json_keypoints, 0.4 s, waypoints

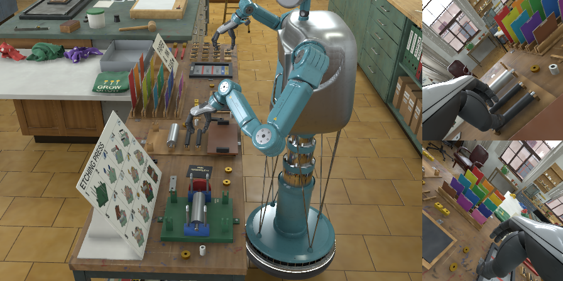R 352 -417 210, 0 0 -100, 100 0 0, 60, tips 15 10 124, 21 84 125, 4 85 125. L 450 153 69, 9 0 -100, -100 0 -9, 28, tips 15 -26 125, 24 -68 126, 6 -68 126. Base. Camera 353 1636 949, 3 -85 -53, -100 -3 0
{"right": {"points": [351.6, -417.2, 329.6, 311.8, -417.4, 209.6, 391.4, -417.3, 209.6], "thumb": [15.3, 9.7, 124.2], "index": [21.1, 84.1, 125.3], "middle": [4.1, 84.6, 125.1]}, "left": {"points": [439.1, 152.9, 188.9, 426.0, 153.4, 67.3, 473.4, 153.5, 71.5], "thumb": [15.2, -25.5, 124.5], "index": [23.7, -68.0, 125.8], "middle": [6.0, -68.3, 125.7]}, "base": [0.0, 0.0, 0.000]}

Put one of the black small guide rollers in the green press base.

{"right": {"points": [351.5, -417.1, 329.6, 311.7, -417.2, 209.6, 391.4, -417.2, 209.6], "thumb": [15.4, 9.4, 124.2], "index": [21.0, 84.4, 125.4], "middle": [4.2, 84.8, 125.1]}, "left": {"points": [438.2, 137.4, 161.7, 425.2, 137.2, 40.0, 472.6, 136.8, 44.3], "thumb": [15.3, -26.9, 124.5], "index": [23.7, -66.0, 125.8], "middle": [6.0, -66.2, 125.7]}}
